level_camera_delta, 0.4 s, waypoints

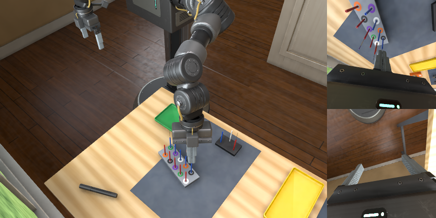R -327 618 954, 0 100 0, 68 0 -73, 110. L 47 713 434, 0 95 -31, 100 0 0, 0. Camera 812, -4 74 67, 100 5 0

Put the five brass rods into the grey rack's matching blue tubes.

L500497500500500500515
